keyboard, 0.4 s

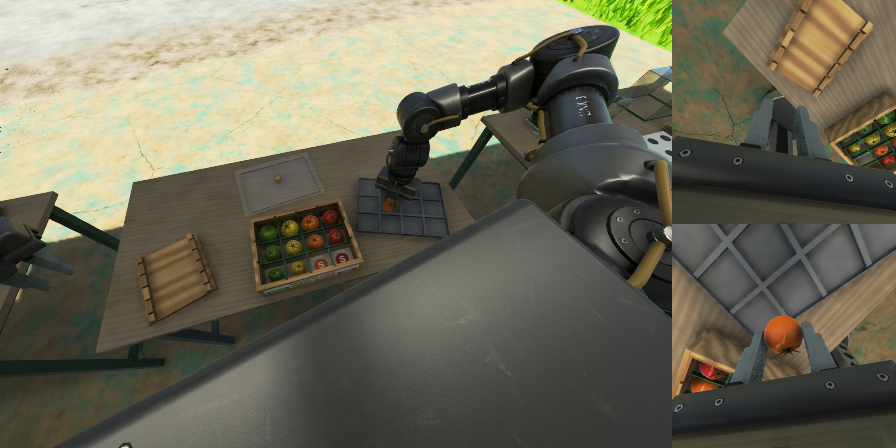R 170 572 410, 0 100 0, 88 0 -48, 41. L -518 402 125, 0 100 0, 63 0 78, 26. Base. Head -28 60. Camera 709, 0 86 51, 100 0 0

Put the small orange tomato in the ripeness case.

R> a80 s56 x3
